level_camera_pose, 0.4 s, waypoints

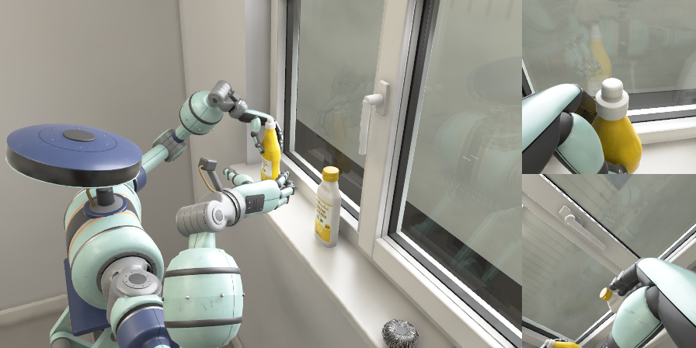R -7 452 828, -9 16 98, 99 13 7, 96, tips 15 -12 123, 21 106 124, 4 106 125, -13 107 122. L 29 616 1305, 29 83 -47, -85 0 -52, 44, tips 15 -16 124, 21 -74 126, 3 -76 125, -13 -75 122. Camera 1849, 0 48 88, 100 0 0
R498613457491516598599513507096t500500500i500500500m500500500r500500500 L507654576529583453415500448044t500500500i500500500m500500500r500500500

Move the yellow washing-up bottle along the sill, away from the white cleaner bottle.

L502654589529582451415500448029t501475494i500514496m500508498r501504500
